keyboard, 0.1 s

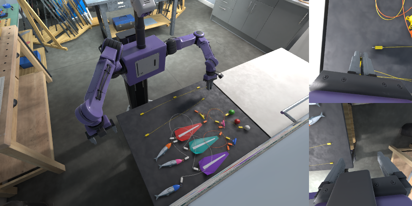R -238 659 287, 0 100 0, -83 0 -55, 94. L 447 863 783, 15 94 -30, -90 0 -44, 11. Base. Camera 934, 0 81 59, 100 -1 0

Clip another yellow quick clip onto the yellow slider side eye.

L> a7 s25 e7 x11
